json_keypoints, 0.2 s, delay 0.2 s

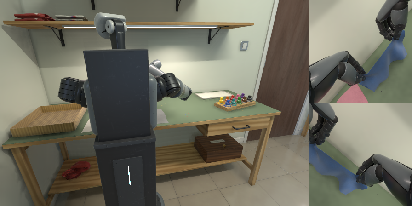R 690 -240 146, -1 -1 -100, 100 7 -1, 0, tips 17 42 124, 25 59 124, 6 53 126, -13 49 121. L 691 -65 148, -1 -1 -100, -96 27 1, 0, tips 16 -38 124, 24 -51 125, 6 -49 125, -13 -47 121. Base. Camera -621 -19 489, 92 -17 -36, -19 -98 -2
{"right": {"points": [690.9, -239.2, 266.0, 680.1, -240.9, 146.1, 700.1, -239.4, 145.9], "thumb": [16.9, 42.3, 123.9], "index": [24.6, 58.6, 124.1], "middle": [5.6, 53.1, 126.0], "ring": [-12.8, 49.2, 120.9]}, "left": {"points": [692.3, -63.8, 268.2, 681.3, -62.7, 148.3, 700.5, -68.1, 148.2], "thumb": [16.3, -37.5, 124.0], "index": [23.8, -51.3, 125.2], "middle": [5.6, -49.1, 125.3], "ring": [-12.6, -47.4, 120.9]}, "base": [0.0, 0.0, 0.000]}

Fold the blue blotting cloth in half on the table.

{"right": {"points": [693.9, -240.1, 283.1, 683.2, -241.9, 163.2, 703.2, -240.5, 163.0], "thumb": [20.9, 69.2, 111.3], "index": [23.7, 46.1, 119.4], "middle": [5.6, 42.1, 120.6]}, "left": {"points": [695.8, -64.1, 284.2, 684.9, -62.8, 164.3, 704.2, -68.3, 164.1], "thumb": [20.8, -66.1, 111.6], "index": [21.8, -33.4, 117.2], "middle": [5.6, -39.7, 120.4], "ring": [-13.0, -47.3, 120.9]}}
